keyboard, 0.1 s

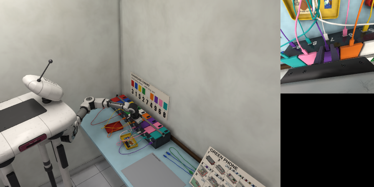R 21 1184 1392, 24 95 18, -60 0 80, 21. Base. Camera 1297, 1 53 85, 100 -3 0

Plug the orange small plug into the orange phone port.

> z2
